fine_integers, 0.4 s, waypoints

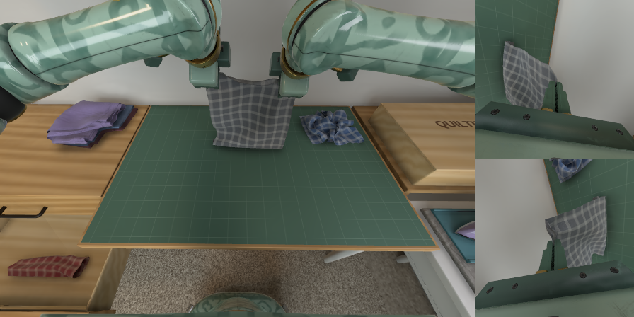R 593 -110 1067, 74 -4 -67, -66 4 -75, 2. L 597 55 1084, 74 -5 -67, 67 -4 74, 2. Base. Head 0 52. Camera 177 0 1283, 62 0 -78, 0 -100 0
59280,-11000,106664,-16737,17812,-7908,203,59729,5514,108362,17720,16603,7395,163,0,0,0,17,9006

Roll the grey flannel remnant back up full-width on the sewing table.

61512,-11145,106072,-16684,17759,-7963,133,62231,5387,107734,17658,16475,7488,54,-1,0,0,17,9019
